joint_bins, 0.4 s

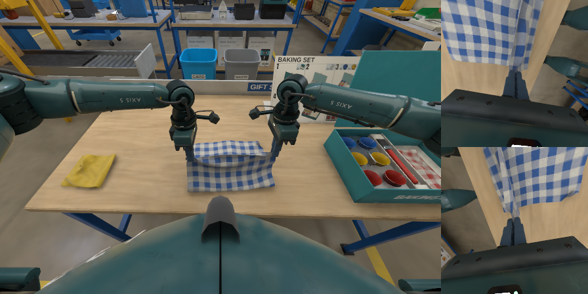R joints 81 40 -89 95 -90 91 143, 451 -179 133, -16 0 -99, 99 4 -16, 3. L joints 90 28 -103 93 -82 80 153, 438 98 124, -17 -2 -99, -99 2 17, 2. Torso joints 425. Base. Head 0 49. Camera 107 0 550, 66 0 -75, 0 -100 0

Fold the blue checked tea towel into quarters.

124 116 127 102 111 111 114 11 123 120 125 103 112 117 115 0 128 128 128 128 128 128
